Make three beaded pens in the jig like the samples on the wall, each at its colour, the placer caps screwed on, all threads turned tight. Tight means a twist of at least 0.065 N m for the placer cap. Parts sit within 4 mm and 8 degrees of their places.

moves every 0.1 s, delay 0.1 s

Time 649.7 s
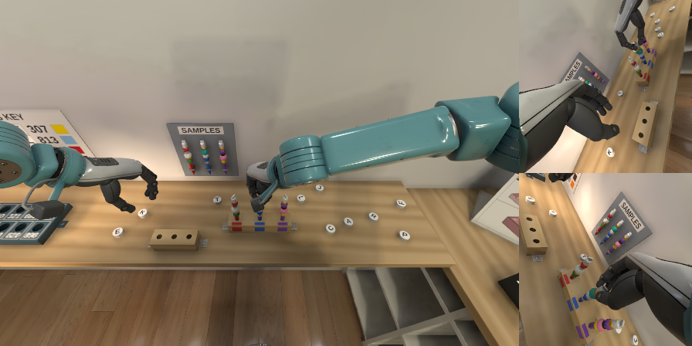C545 R505601329500600499466501594004t515537623i524557625m506556624e584533304 L438589319500600500443500418030t515476625i524431625m506431625e371537249 E500545

R498500500501554500500
R498500500500554500500
R499501499499542500500e463509504
R500501499500521499500t502510497i499494498m500497499
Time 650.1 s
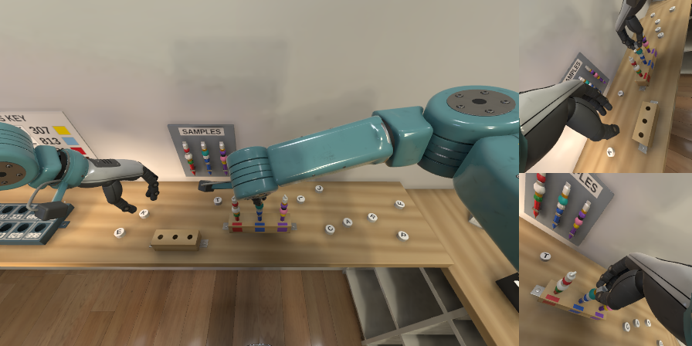C545 R504601330499600500537500593005t515537623i524557625m506556624e566537307 L438590319500600500443500418030t515476625i524431625m506431625e372537250 E500545

R500500500t502509497i499495498
Rt501507498m500498499
Rt501505499i499496499m500499500
hold
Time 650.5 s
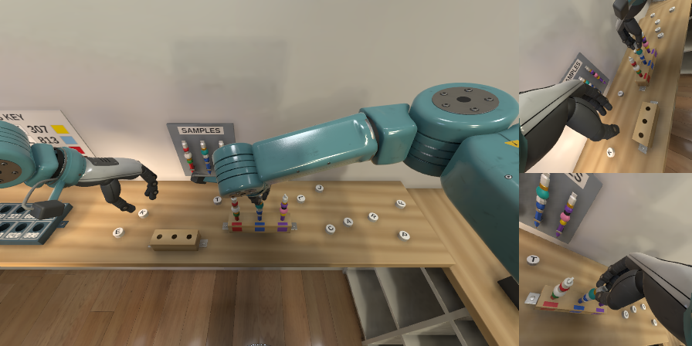C545 R504601330500600501542499591006t515536624i524557625m506556625e564536307 L438589319500600500443500418030t515476625i524431625m506431625e372537249 E500545

Rt501504499i499497499
R500500499499497500500t501502499i499499499m500499499
R500499499499493500500t500500499i500500499m500500499
R501499500500478500500t500499500i500501500m500501500
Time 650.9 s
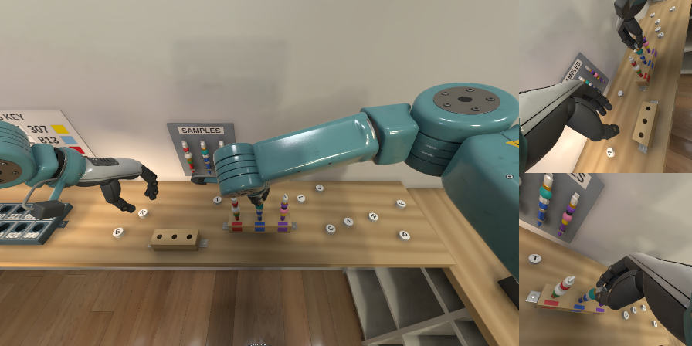C545 R504601329500600500537500593007t515535624i524558625m506557624e565536307 L438589319500600500443500418030t515476625i524431625m506431625e372537249 E500545

R501500501500459500500t500499500i500502500m500502500e536491496
R502500500500448501500t500498500i500502500m500503500
R502500500500445501500t500497500i500503500m500503500
R502501500499446500500i500503500m500503500e543493489
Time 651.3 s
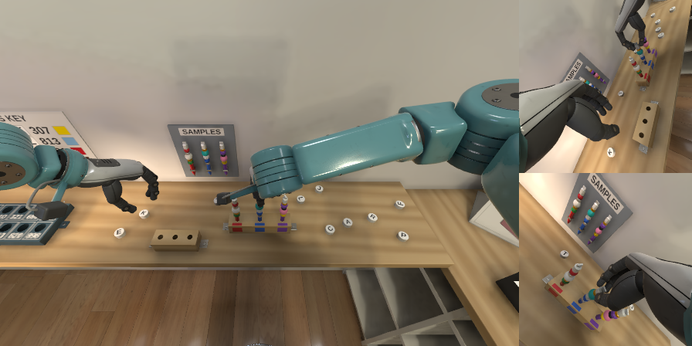C545 R504602330501600500460500592013t515532624i524561625m506560624e583534304 L438590319500600500443500418030t515476625i524431625m506431625e371537250 E500545

R501500500499447500500i500503500m500503500e529487490
R501499501500453501500t500499500m500502500e517483492
R501498502500462501500m500502501
R500499502500468501500t501499501
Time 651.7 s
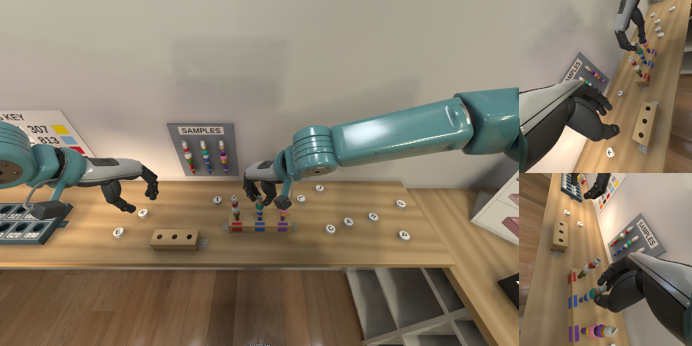C545 R505601330501600500413501549017t515531624i524563625m506563625e591527301 L438590319500600500443500418030t515476625i524431625m506431625e371537249 E500545

R500500502500469500500e504510500
R500500502500468500500e505532502
R500500501500467500500e501543503
R500501500500465500500e493544503
